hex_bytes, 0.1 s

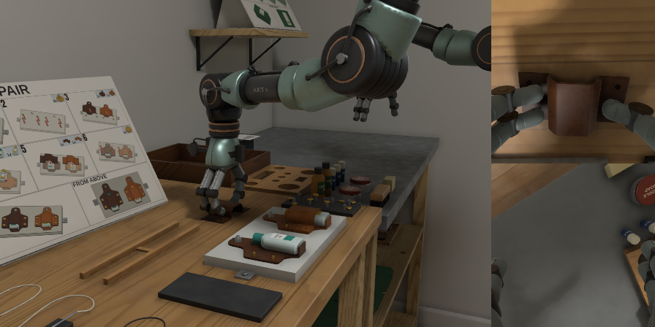R 351 173 1357, 0 100 0, -78 0 -63, 126, tips 0 -75 146, 12 74 147, -12 74 147. L -41 315 975, 0 100 0, 50 0 87, 51, tips 0 35 132, 12 -34 133, -12 -34 132. Base. Camera 326, 0 22 97, 100 0 0

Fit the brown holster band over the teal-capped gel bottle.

8008008008008008000008008008008008008008008008007FD806819800800800989800800800800800800800800800800800800
